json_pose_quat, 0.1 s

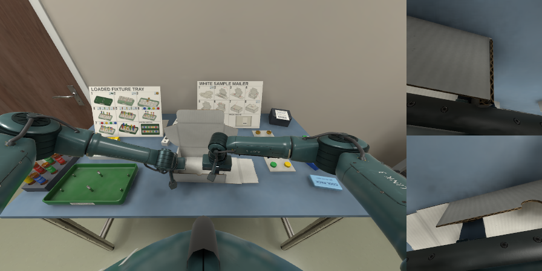R 460 -55 37, 9 -1 -100, 7 100 -1, 0. L 518 126 21, 52 -3 -86, 3 100 -2, 9. Base. Head 0 40. Camera 112 -1 557, 76 0 -64, 0 -100 0
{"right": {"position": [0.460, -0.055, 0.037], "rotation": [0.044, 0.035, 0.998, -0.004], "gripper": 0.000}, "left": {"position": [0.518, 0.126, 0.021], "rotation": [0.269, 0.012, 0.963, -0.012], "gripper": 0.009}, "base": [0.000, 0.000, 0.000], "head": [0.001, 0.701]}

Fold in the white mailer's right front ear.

{"right": {"position": [0.459, -0.054, 0.037], "rotation": [0.042, 0.034, 0.999, -0.004]}, "left": {"position": [0.518, 0.129, 0.010], "rotation": [0.281, 0.005, 0.960, -0.007], "gripper": 0.000}}
